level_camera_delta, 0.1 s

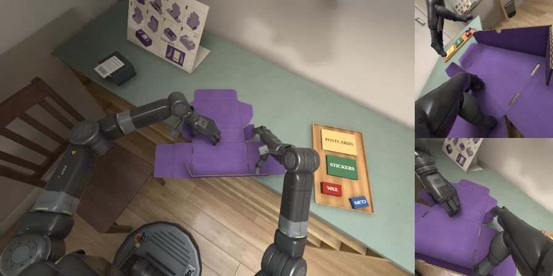R 207 691 253, -32 94 -7, 6 10 99, 96, tips 16 -37 106, 21 130 107, 4 130 108, -12 131 104, -31 125 83. L 25 785 341, 1 100 0, -95 1 31, 79, tips 15 0 124, 20 -94 125, 4 -92 125, -12 -94 121, -27 -95 107. Base. Camera 1602, 5 91 40, 100 -5 0

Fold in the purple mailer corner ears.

R499500497501499498500t499511509i500489509m500490509r500490509l503492510 L498513501500499502498t501496501i501501501m498495502r500500500l500500500 B500500500
